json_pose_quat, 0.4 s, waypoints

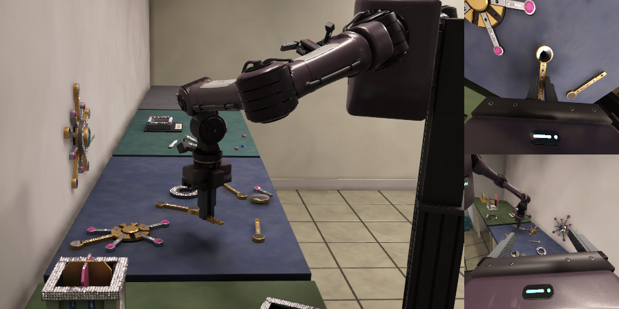R 330 -345 398, 41 91 -7, 85 -35 39, 110. L 423 245 71, 0 0 -100, -55 -83 0, 10. Base. Camera 36 1344 539, 28 -92 -27, -96 -29 3
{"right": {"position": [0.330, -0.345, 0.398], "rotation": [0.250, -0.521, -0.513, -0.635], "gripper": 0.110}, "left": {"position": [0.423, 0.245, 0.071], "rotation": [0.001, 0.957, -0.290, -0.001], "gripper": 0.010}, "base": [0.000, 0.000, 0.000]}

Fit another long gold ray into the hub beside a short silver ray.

{"right": {"rotation": [0.251, -0.521, -0.513, -0.635]}, "left": {"position": [0.503, 0.224, 0.071], "rotation": [0.000, 0.872, -0.490, 0.000], "gripper": 0.000}}
